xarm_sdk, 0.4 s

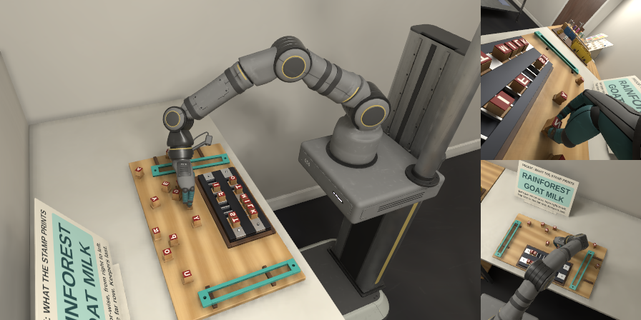R 550 -32 39, 1 0 -100, 24 97 0, 5, tips 12 26 104, 13 52 105, 5 37 59. Base. Camera 732 646 754, -34 -70 -63, -92 40 5
arm.set_servo_cartesian([549.7, -32.4, 39.1, -179.9, 0.4, 166.1])
arm.set_gripper_position(58)
arm.move_thumb(12.5, 26.2, 104.1)
arm.move_index(13.0, 51.6, 105.0)
arm.move_middle(4.9, 37.1, 59.3)
base.move(0.0, 0.0, 0.0)

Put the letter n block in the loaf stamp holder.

arm.set_servo_cartesian([549.9, -32.1, 49.3, -179.9, 0.4, 166.1])
arm.set_gripper_position(0)
arm.move_thumb(13.5, 38.8, 100.0)
arm.move_index(14.9, 39.7, 100.8)
arm.move_middle(4.9, 37.1, 56.5)
base.move(0.1, 0.1, 0.0)
